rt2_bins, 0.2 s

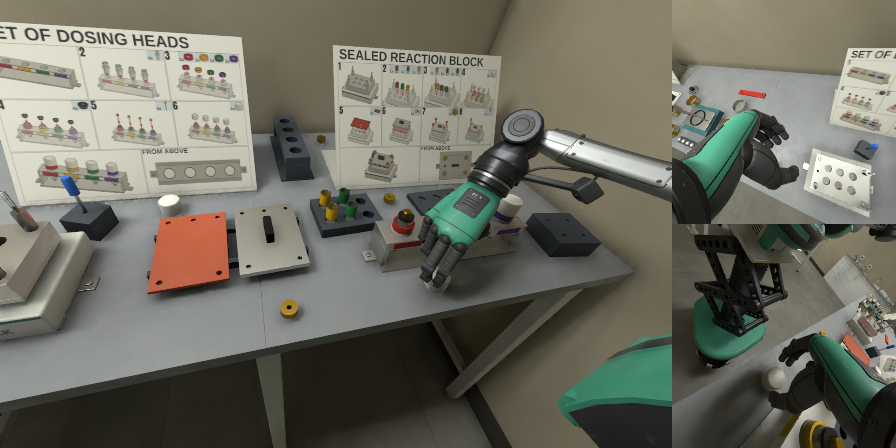R 361 -359 44, 0 1 -100, -31 95 1, 49, tips 15 15 124, 24 79 125, 7 79 126, -10 40 66, -22 39 59. L 616 381 336, -5 -36 -93, -84 -48 23, 44, tips 15 -17 124, 21 -76 125, 4 -76 125, -12 -76 122, -28 -78 110. Base. Head -26 30. Camera 182 -40 390, 64 -38 -67, -43 -90 10

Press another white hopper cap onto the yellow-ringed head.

0 128 128 120 128 128 128 124 128 128 128 128 128 128 128 128 128 128 128 128 128 128 128 128 128 128 128 128 128 139 128 128 128 128 128 128 128 128 128 128 128 128 128 128 128 128 128 128 128 128
